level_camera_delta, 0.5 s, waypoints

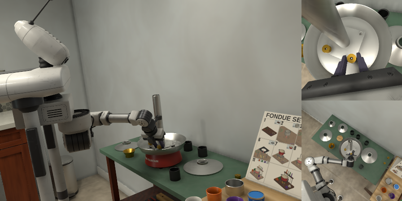R -16 534 1515, 25 83 51, 90 0 -44, 30. Base. Camera 652, -2 19 98, 99 11 0

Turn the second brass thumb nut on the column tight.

R500500500500500500470 B500500500
